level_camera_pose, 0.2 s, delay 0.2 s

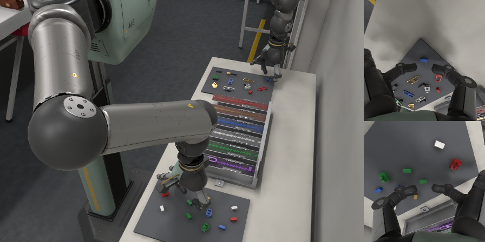R 19 731 493, -1 100 3, -65 -3 76, 27, tips 0 -23 129, 23 102 129, 0 22 130, -23 102 129. L 348 732 1072, -2 100 3, 32 4 -95, 27, tips 0 23 129, 23 -101 131, 0 -21 130, -23 -98 133. Base. Camera 761, 0 67 74, 100 0 0
R505683373499600503435497576027t500500500i500500500m500500500r500500500 L587683518498600503532504405027t500500500i500500500m500500500r500500500 B500500500

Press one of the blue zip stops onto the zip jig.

R505683373499600503435497576026i500499500r500499500 L587685519498600503533504406027i500498498r500495496
